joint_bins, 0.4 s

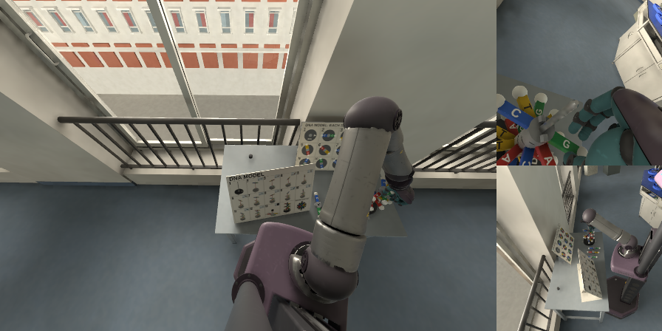R joints -4 57 -44 101 11 16 60, 477 -319 209, 3 2 -100, 3 -100 -2, 21, tips 15 29 124, 23 65 125, 6 65 126, -10 39 65, -21 39 59. Torso joints 833. Base. Camera 7 178 922, 47 18 -86, 36 -93 0

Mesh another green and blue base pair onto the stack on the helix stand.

178 81 181 148 109 115 64 54 128 128 128 128 128 128 128 128 128 128 129 128 128 128 128 128 128 128 128
